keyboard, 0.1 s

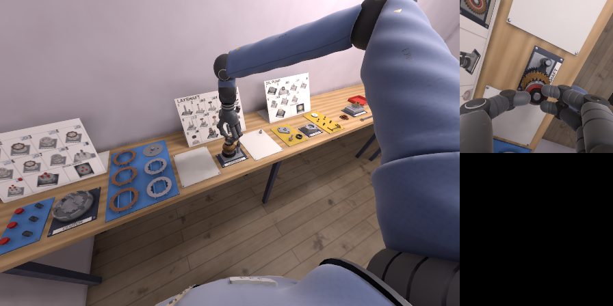R -7 534 641, 2 100 -3, 71 -3 -70, 16, tips 0 -21 159, 15 18 162, -15 18 162. Camera 1479, 0 71 70, 100 0 0

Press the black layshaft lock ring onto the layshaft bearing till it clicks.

> z3 thumb 0 -1 0 index 0 2 0 middle 0 2 0
